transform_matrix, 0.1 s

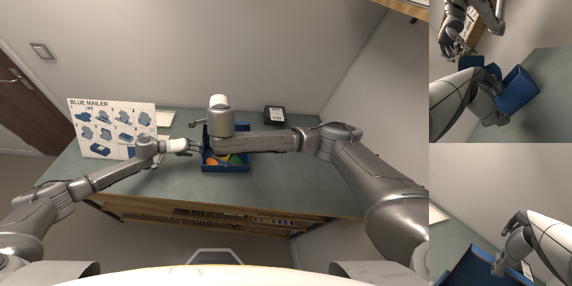R 640 -3 271, 44 -1 -90, 90 0 44, 28, tips 15 20 122, 17 81 123, 7 47 80, -11 44 71. L 593 96 63, 27 -57 -77, 0 80 -60, 51, tips 13 -17 134, 26 -85 135, 6 -84 135, -11 -43 71. Base. Head 0 50. Camera 130 1 701, 64 0 -77, 0 -100 0
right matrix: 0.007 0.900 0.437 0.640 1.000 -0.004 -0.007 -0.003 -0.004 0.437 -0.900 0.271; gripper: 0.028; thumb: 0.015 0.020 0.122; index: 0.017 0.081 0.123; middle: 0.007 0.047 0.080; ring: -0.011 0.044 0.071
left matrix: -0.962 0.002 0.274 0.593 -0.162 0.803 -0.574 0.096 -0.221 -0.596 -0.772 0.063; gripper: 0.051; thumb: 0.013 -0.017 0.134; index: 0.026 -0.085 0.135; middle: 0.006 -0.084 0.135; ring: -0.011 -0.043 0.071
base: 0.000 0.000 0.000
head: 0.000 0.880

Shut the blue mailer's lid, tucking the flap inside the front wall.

right matrix: 0.007 0.949 0.314 0.653 1.000 -0.007 0.001 0.011 0.003 0.314 -0.949 0.260; index: 0.016 0.080 0.123
left matrix: -0.962 0.001 0.273 0.593 -0.156 0.819 -0.552 0.097 -0.224 -0.573 -0.788 0.053; gripper: 0.037; index: 0.025 -0.065 0.132; middle: 0.007 -0.087 0.136
